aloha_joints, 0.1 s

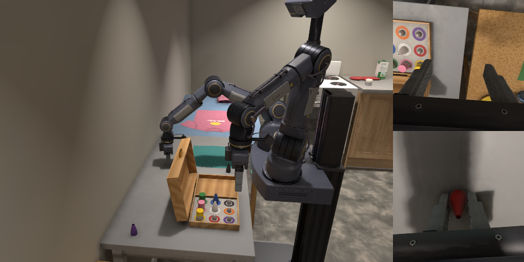R joints -16 72 -24 63 4 50 -10, 608 -137 14, 0 0 -100, -26 97 0, 24. L joints 67 -10 25 111 -12 65 -38, 260 440 282, -1 0 -100, 0 100 0, 70. Torso joints 578. Base. Camera 311 1249 783, 9 -92 -38, -99 -10 0
[1.178, -0.173, 0.442, 1.944, -0.209, 1.130, -0.667, 0.64, -0.274, 1.249, -0.419, 1.096, 0.062, 0.874, -0.176, 0.21, 0.578, 0.000, 0.000, 0.000]

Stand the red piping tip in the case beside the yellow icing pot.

[1.178, -0.174, 0.441, 1.944, -0.209, 1.129, -0.668, 0.64, -0.283, 1.223, -0.421, 1.106, 0.059, 0.891, -0.175, 0.17, 0.578, 0.000, 0.000, 0.000]
